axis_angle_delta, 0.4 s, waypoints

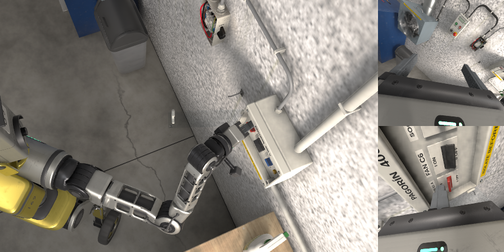R 366 -639 1332, 81 -46 -37, -27 26 -93, 0. L 272 275 1341, 85 -43 -30, -32 -88 35, 110. Camera -68 -556 2374, 33 8 -94, 37 -93 5

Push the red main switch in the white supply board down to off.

right position: -0.1 0.0 -1.4; rotation: -0.02 -0.87 -0.49 0.1
left position: 0.0 0.0 0.0
